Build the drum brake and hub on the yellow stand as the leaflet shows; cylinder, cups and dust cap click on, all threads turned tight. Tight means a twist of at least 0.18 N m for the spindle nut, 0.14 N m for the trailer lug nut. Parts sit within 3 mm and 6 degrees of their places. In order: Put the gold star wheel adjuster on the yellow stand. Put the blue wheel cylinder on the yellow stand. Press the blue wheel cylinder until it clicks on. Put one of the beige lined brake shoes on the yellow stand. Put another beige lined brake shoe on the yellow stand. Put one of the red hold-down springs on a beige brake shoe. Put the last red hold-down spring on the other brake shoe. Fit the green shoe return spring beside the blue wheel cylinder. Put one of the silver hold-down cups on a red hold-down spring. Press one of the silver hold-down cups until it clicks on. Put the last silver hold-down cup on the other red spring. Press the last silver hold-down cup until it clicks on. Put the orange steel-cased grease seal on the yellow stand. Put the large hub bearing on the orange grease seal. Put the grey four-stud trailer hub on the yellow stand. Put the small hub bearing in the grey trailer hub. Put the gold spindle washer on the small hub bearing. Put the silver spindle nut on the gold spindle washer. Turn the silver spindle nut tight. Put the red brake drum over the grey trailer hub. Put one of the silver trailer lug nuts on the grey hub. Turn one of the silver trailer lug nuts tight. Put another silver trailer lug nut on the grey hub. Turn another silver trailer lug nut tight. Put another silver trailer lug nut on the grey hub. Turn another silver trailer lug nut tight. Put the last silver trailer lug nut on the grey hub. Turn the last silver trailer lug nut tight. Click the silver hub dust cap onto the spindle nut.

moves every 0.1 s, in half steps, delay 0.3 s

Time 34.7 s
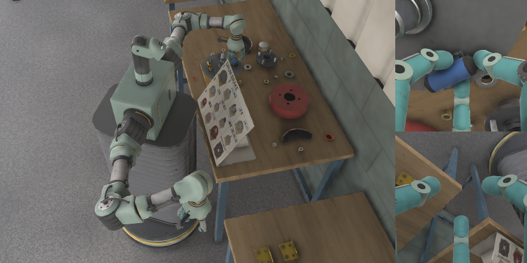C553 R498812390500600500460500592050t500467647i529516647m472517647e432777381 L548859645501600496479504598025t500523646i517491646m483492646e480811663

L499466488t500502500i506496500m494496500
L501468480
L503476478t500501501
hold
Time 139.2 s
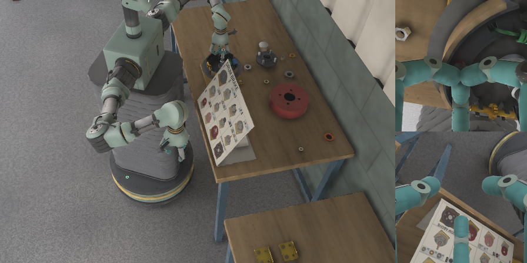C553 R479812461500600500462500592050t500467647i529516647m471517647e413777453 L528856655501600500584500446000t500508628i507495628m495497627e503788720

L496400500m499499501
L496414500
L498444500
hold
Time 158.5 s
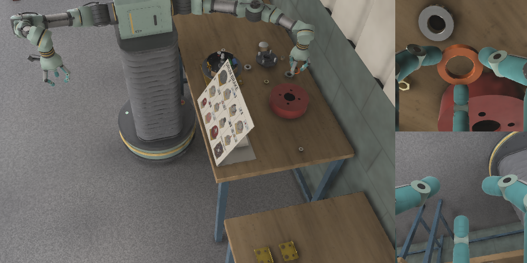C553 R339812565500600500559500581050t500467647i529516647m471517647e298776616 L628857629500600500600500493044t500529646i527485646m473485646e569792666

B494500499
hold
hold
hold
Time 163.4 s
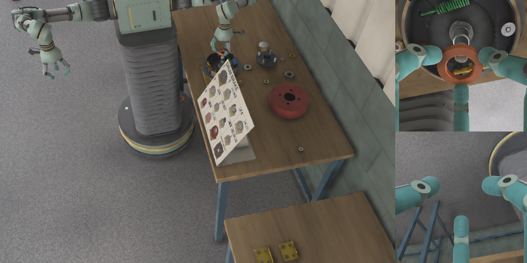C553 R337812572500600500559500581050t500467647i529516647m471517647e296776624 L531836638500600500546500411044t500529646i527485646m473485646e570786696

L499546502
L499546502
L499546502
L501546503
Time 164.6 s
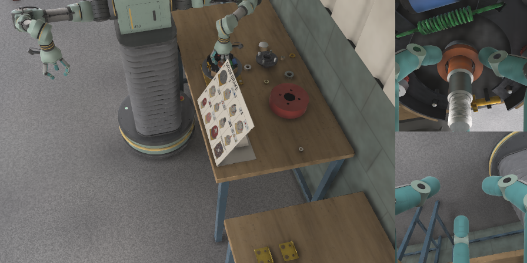C553 R337812572500600500559500581050t500467647i529516647m471517647e296776624 L531858637500600500546500411044t500529646i527485646m473485646e571792696

L501496503t500499500i499500500m501501500
L501492503t500501500i501500500m499500500
L501488503t500502500i502499500m498499500
L499480502t500503500i503498500m497498500
L499476502t500504500i504498500m496498500
L499480502t500505500m497498500
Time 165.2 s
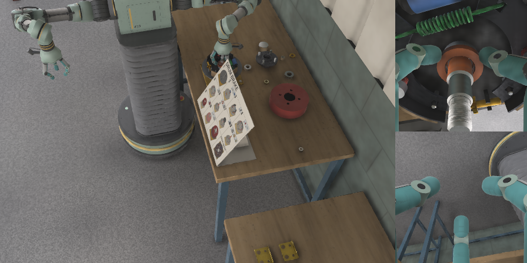C553 R337812572500600500559500581050t500467647i529516647m471517647e296776624 L531857638500600500546500411046t500530647i528485646m472484647e571792696

Lt500504500i502499500
Lt500503500i501499500
hold
hold
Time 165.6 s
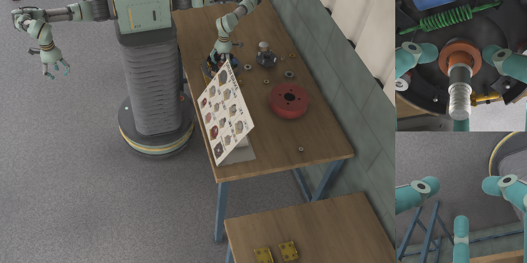C553 R337812572500600500559500581050t500467647i529516647m471517647e296776624 L531854638500600500546500411054t500534647i531483646m469482646e571791696

hold
Lt500491500i493504500m507504500
Lt500488500i490505500m510506500
Lt500488500i490505500m510506500
Lt500495498i494503498m506503498
Lt500482492i479512489m521512489
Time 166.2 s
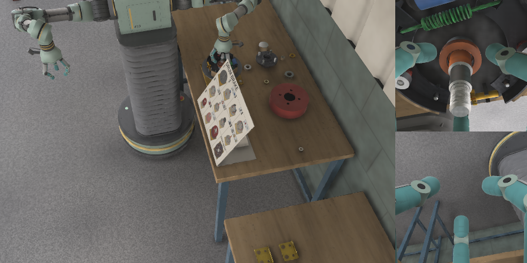C553 R337812572500600500559500581050t500467647i529516647m471517647e296776624 L531854638500600500546500411054t500535647i531483646m470483646e571791696

Lt500497499i497502499m503502499
Lt500487495i484509492m516509492
Lt500477487i471516480m529516479
L499504502t500475485i469518477m531517476
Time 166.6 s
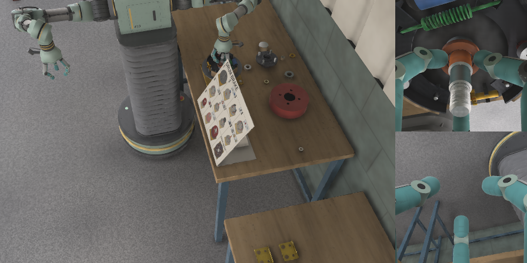C553 R337812572500600500559500581050t500467647i529516647m471517647e296776624 L531854638500600500546500411023t500520644i517490643m483490644e571791696

L499512502t500480489i474515482m526514482
L501522503t500484491i479512486m522511486
L501532503t500487493i481510489m518510489e500502496
L501540503t500488495i483510491m516509491e501504494
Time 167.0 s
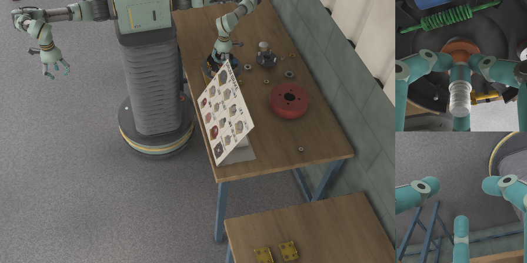C553 R337812572500600500559500581050t500467647i529516647m471517647e296776624 L531854638500600500546500411018t500516643i516491643m485492643e571791696

L503544504t500487494i480510490m518509490e499504493
L502536505t500486493i477510488m520509489
L502530505t500488494i479509490m518508491
hold
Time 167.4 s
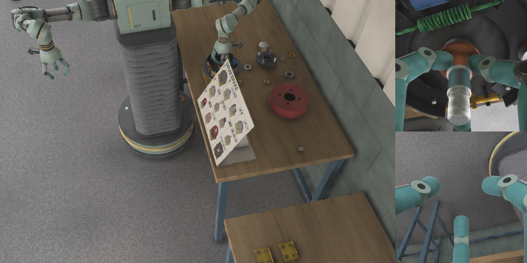C553 R337812572500600500559500581050t500467647i529516647m471517647e296776624 L531857637500600499546499411018t500516643i518492643m486494642e571791696

hold
Lt500487493i477510488m519509489
Li476510487m520509488
Lt500486492i475511486m522510487
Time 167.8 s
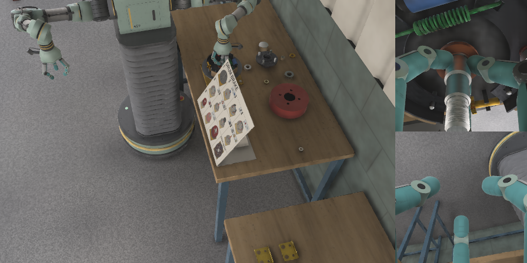C553 R337812572500600500559500581050t500467647i529516647m471517647e296776624 L531858637500600499546499411017t500515642i518493642m486494642e571791695

L503528508t500484491i472513484m524511485
L503530508t500482490i470514482m526513483
Lt500480489i468515480m528513481
Lt500480488m528514480
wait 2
L503498508t500490495i482508492m515507492
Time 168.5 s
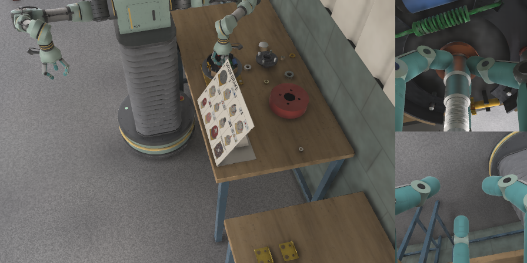C553 R337812572500600500559500581050t500467647i529516647m471517647e296776623 L531858637501600499546499411016t500514641i518493642m486494641e571791695

L503464508t500500501i499500500m501500500
L502424505t500501500i501499500m499499500
L503386504t500501499i502499499m499499499
L513376493t500503499i503498500m500499499
L528390476t500514502i510493502m489492502
L556428453500498500500t500518504i512491504m485489504
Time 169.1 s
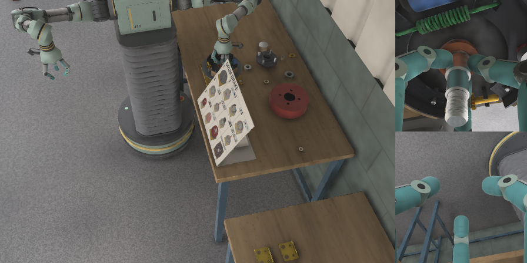C553 R338812571500600500559500581050t500467647i529516647m471517647e296776624 L532854637500600500546500411021t500516643i519493643m483493643e571791696

L583466437t500516503i510492503m486490503e498476474
L606500440500496500500t500510502i506495502m492494502
L617518453t500505501i503497501m496497501
L622530474
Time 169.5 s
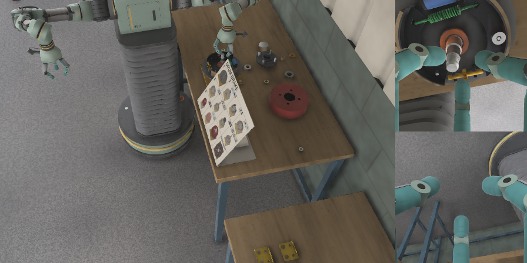C553 R337812572500600500559500581050t500467647i529516647m471517647e296776624 L538834632499600499547500412047t500531645i529485645m473485645e570785694

L625534489499498497500
L625538502499496497500t500501500
L625538511i500499500
L626538519499496497500
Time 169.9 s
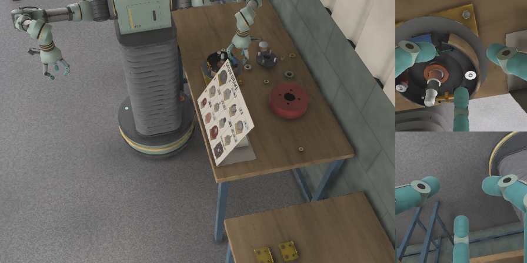C553 R337812572500600500559500581050t500467647i529516647m471517647e296776624 L557837624499600500548500412060t500538646i533482646m467481646e570786693

L623536524
L623536528500496500500
L622536530
L622536530
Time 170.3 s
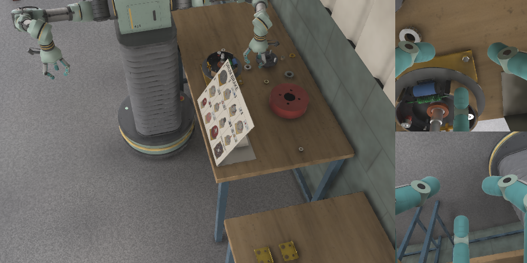C553 R337812572500600500559500581050t500467647i529516647m471517647e296776624 L579844625499600500550500413061t500539646i533481646m467481646e570789695

L620536529499496497500e500494462
L620536529e499498450
L618534528499496497500e495500432
L604530525e493512422
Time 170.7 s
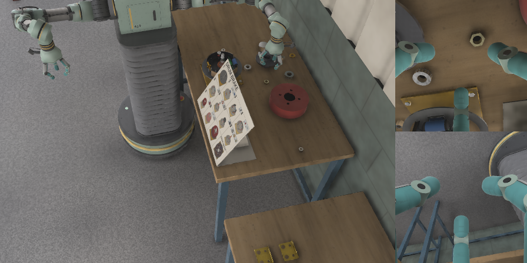C553 R337812572500600500559500581050t500467647i529516647m471517647e296776624 L601851630498600500551501414061t500539646i533481646m467481646e571790692

L584522521499498497500
L552512514
hold
hold
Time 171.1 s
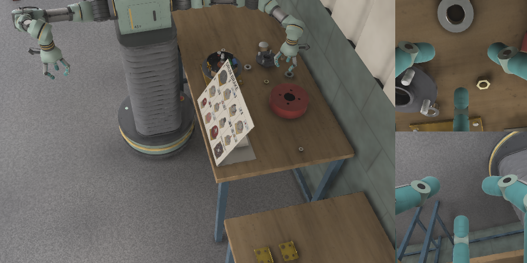C553 R337812572500600500559500581050t500467647i529516647m471517647e296776624 L618857633498600500553501415061t500539646i533481646m467481646e570790684

hold
L498496504
hold
L499510502
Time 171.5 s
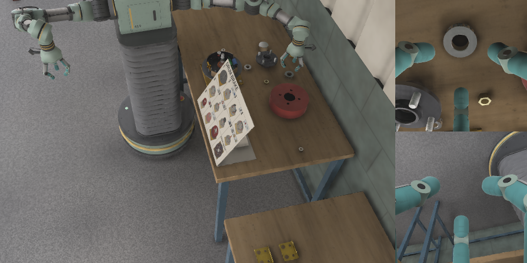C553 R338812572500600500559500581050t500467647i529516647m471517647e296776624 L625859635499600499553500415061t500539646i533481646m467481646e569792677

L499532502501500498500
L498554504
L498570504
L498570504
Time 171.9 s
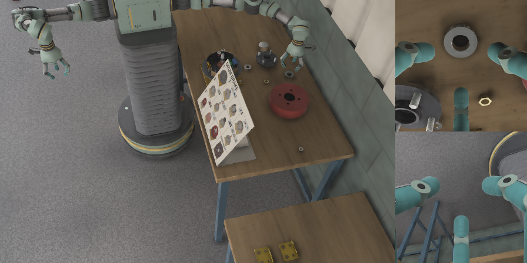C553 R337812572500600500559500581050t500467647i529516647m471517647e296776624 L625859635499600499553500415061t500539646i533481646m467481646e569792677

L498562504
L496542503
L497522501
L497506501
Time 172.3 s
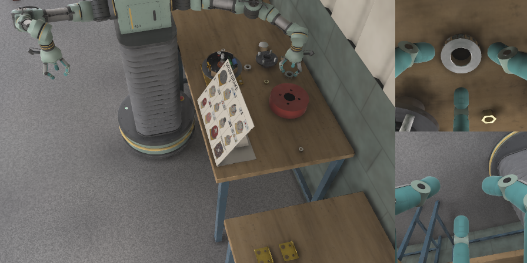C553 R337812572500600500559500581050t500467647i529516647m471517647e296776624 L625872635500600500553500415061t500539646i533481646m467481646e569799675

hold
hold
hold
hold
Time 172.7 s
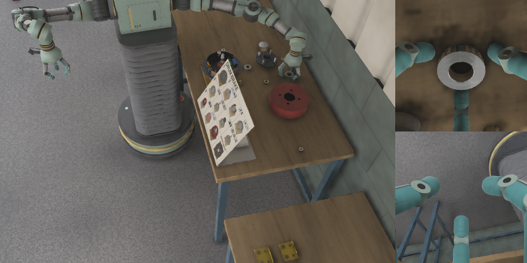C553 R338812572500600500559500581050t500467647i529516647m471517647e296776624 L625876635500600500553500415061t500539646i533481646m467481646e568801674

L496496503i501500500m499499500
hold
L496494503
hold
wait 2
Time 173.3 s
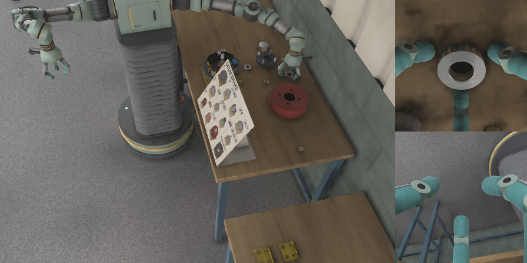C553 R337812572500600500559500581050t500467647i529516647m471517647e296776624 L625876635500600500553500415062t500539646i534481646m466480646e569800674

Lt500496500i497502500m503502500
Li496502500m504502500
Lt500496500i496502500
Lt500496500i496502500m504502500
Lt500496500i496502500m504502500
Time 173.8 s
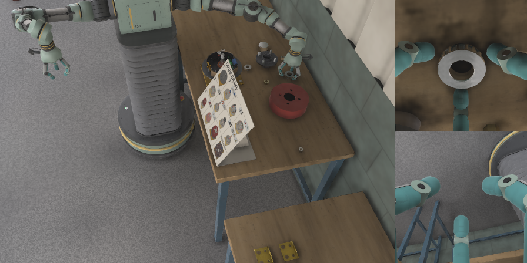C553 R337812572500600500559500581050t500467647i529516647m471517647e296776624 L625876635500600500553500415059t500537646i533481646m467481646e569800674

Lt500496500i496502500m503502500
Lt500496500i496502500m503502500
Lt500501500i496502500m503502500
Lt500499500i499501500m501501500
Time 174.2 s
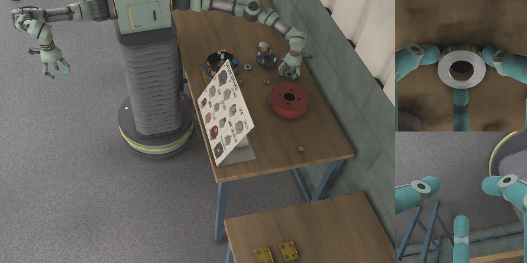C553 R337812572500600500559500581050t500467647i529516647m471517647e296776624 L625876635500600500553500415048t500532646i528484646m472484646e569800674

Lt500493498i492505497m508505497
Lt500486495i485509493m516509493
Lt500483494i480511491m520512491
Li481511491
L497488501
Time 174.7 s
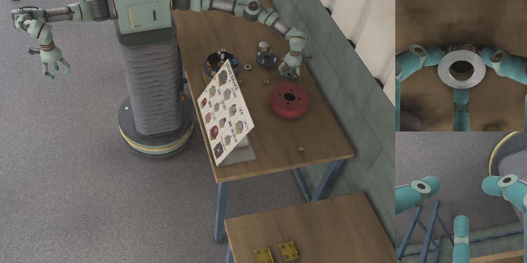C553 R337812572500600500559500581050t500467647i529516647m471517647e296776624 L625876635500600500553500415043t500530646i525486646m474485646e569800674

L497480501
L496468503
L496460503
L496452503
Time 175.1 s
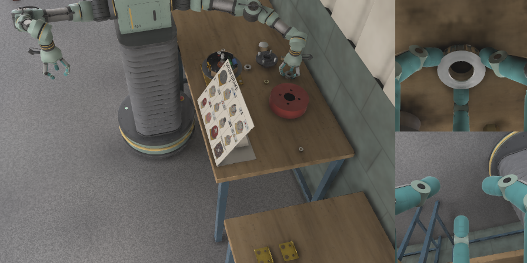C553 R338812572500600500559500581050t500467647i529516647m471517647e296776624 L625875635500600500553500415042t500529646i524485646m474485646e569800675

L496450503
L498462504
L497478501
hold
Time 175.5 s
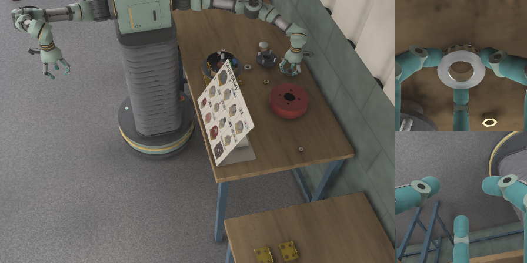C553 R338812572500600500559500581050t500467647i529516647m471517647e296776624 L625869635500600500553500415042t500529646i524485646m474485646e569797676

hold
hold
hold
L469484495
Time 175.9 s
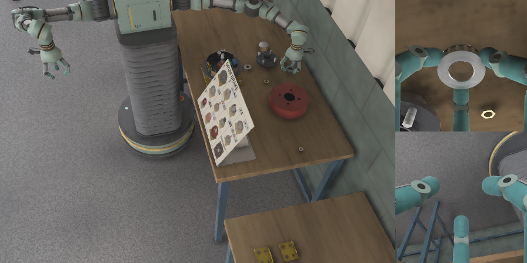C553 R338812572500600500559500581050t500467647i529516647m471517647e296776624 L625866635500600500553500415042t500529646i524485646m474485646e569795677

L439472488
L406460482500502500500
L389452478
L380450475500504500500
L376448473
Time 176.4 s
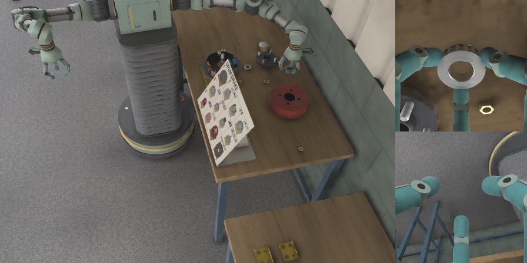C553 R338812572500600500559500581050t500467647i529516647m471517647e296776624 L619864634500600500553500415042t500529646i524485646m474485646e570792685

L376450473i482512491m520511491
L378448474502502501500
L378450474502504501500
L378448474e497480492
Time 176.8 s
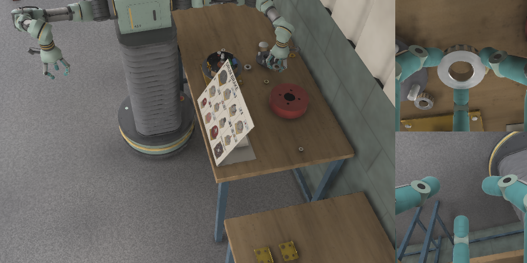C553 R337812572500600500559500581050t500467647i529516647m471517647e296776624 L602857630501600500552500414042t500529646i524485646m474485646e571791693

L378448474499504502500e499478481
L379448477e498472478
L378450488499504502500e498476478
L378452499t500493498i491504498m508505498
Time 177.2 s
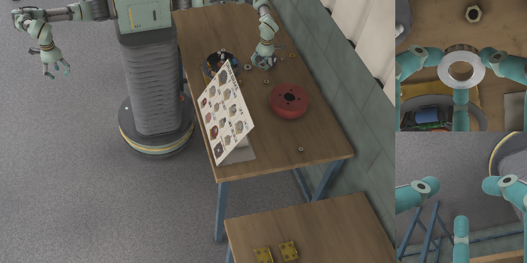C553 R337812572500600500559500581050t500467647i529516647m471517647e296776624 L581849625501600501550500414042t500529646i525486646m474485646e571790695

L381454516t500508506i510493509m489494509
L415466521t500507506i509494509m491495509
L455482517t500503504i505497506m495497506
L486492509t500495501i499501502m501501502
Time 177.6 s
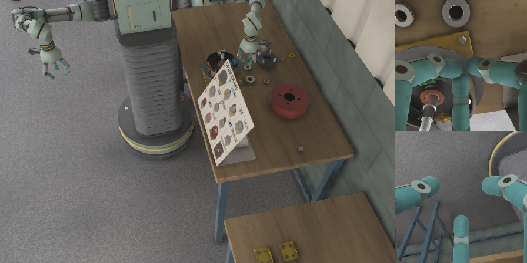C553 R337812572500600500559500581050t500467647i529516647m471517647e296776624 L560840622501600500549499413003t500513641i507497638m493496638e570785692

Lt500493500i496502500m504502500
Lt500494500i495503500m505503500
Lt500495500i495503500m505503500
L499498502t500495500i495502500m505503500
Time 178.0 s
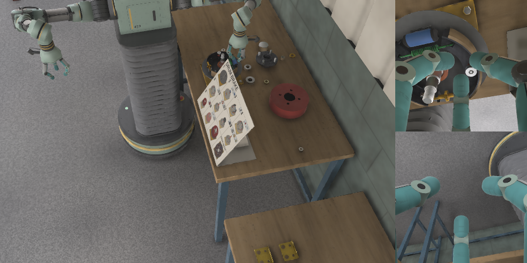C553 R337812572500600500559500581050t500467647i529516647m471517647e296776624 L549836625501600500548500413018t500518647i514492647m485492647e570784692

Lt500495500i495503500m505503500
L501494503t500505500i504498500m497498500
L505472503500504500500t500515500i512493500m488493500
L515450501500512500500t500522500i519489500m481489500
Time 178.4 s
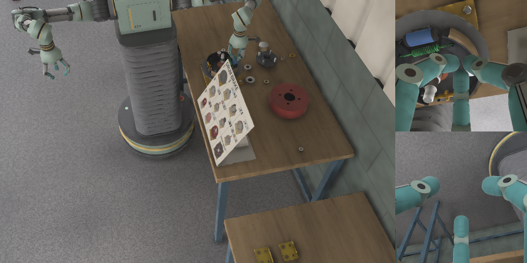C553 R337812572500600500559500581050t500467647i529516647m471517647e296776624 L549836625500600500548500413005t500510647i509495647m491495647e570784692

L536456501498532499500t500524500i522487500m478487500
L558484501500552500500
L564526502500568500500
L561556500500574500500
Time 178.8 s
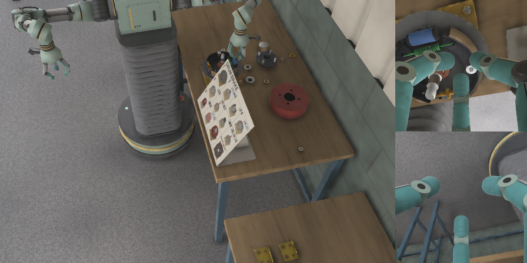C553 R337812572500600500559500581050t500467647i529516647m471517647e296776624 L551831625500600500545500411034t500527647i521488647m479488647e570783692

L554576501500576500500
L546582502500576500500
L542584502500574500500
L538584502498574499500
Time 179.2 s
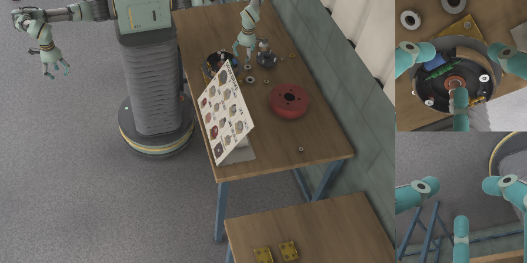C553 R337812572500600500559500581050t500467647i529516647m471517647e296776624 L561836624500600500508500400061t500539647i533481647m467481647e570786694

L529578501498568499500
L519568503498558499500
L508544502498538499500
hold
